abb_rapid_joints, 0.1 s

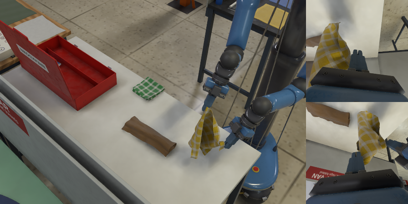R joints -23 25 104 -12 -100 -12, 616 -41 318, 52 0 -86, -43 87 -26, 2. L joints -10 14 96 6 -77 -15, 621 98 195, 52 -20 -83, 42 91 4, 2. Torso joints 827. Base. Camera 1457 400 1305, -52 -46 -72, -68 74 3
T_ROB_R: MoveAbsJ [-22.6,24.8,104.2,-11.7,-99.5,-12.4], vmax, fine, tool0;
T_ROB_R: g_MoveTo 2.0;
T_ROB_L: MoveAbsJ [-9.8,13.6,96.4,6.4,-77.0,-15.4], vmax, fine, tool0;
T_ROB_L: g_MoveTo 2.3;
Set_torso [827.5];
Set_base [0.0,0.0,0.0];

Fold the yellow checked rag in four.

T_ROB_R: MoveAbsJ [-22.9,24.8,104.3,-11.8,-99.7,-12.2], vmax, fine, tool0;
T_ROB_R: g_MoveTo 2.5;
T_ROB_L: MoveAbsJ [-9.8,13.0,95.4,7.3,-75.1,-16.5], vmax, fine, tool0;
T_ROB_L: g_MoveTo 5.5;
Set_base [-0.2,0.1,0.0];
